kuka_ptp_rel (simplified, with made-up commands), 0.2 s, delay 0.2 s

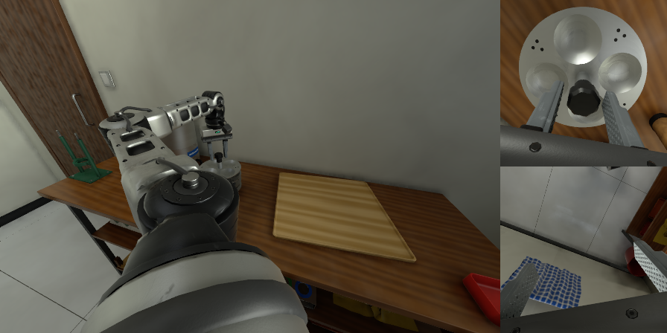R joints 3 143 23 79 -36 116 -168, 303 -353 515, 0 0 -100, 0 100 0, 110. L joints 84 118 -80 78 -89 96 -124, 134 694 177, 0 0 -100, -99 -10 0, 45. Torso joints 407. Base. Head 72 31. Camera 68 85 484, 27 82 -51, 95 -31 0

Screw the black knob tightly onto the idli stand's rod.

R: PTP_REL {A1 0.03, A2 -0.02, A3 -0.01, A4 0.12, A5 0.00, A6 -0.06, A7 0.06}
L: PTP_REL {A1 1.62, A2 0.08, A3 -0.64, A4 0.48, A5 -1.15, A6 0.30, A7 25.24}
